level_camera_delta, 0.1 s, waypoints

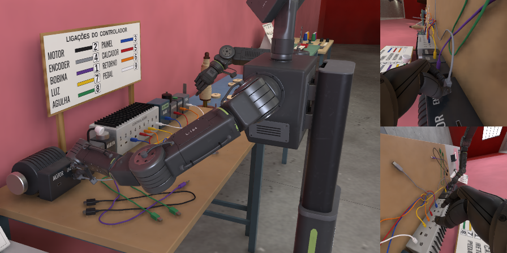R 47 428 1673, -55 81 18, -30 0 -95, 14, tips 12 21 104, 13 58 105, 6 36 62, -8 34 55, -18 33 50. L -358 601 1214, -59 75 30, -41 4 -91, 3, tips 13 -28 104, 13 -50 105, 6 -38 53, -8 -36 47, -19 -35 42. Base. Camera 652, 1 33 94, 100 -2 0

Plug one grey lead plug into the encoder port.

R500500500500501500501t500500500i500499500m500500500r500500500l501500499 L492500502500500500497t503468484i506530484m500500500r500500500l500500500 B500499500
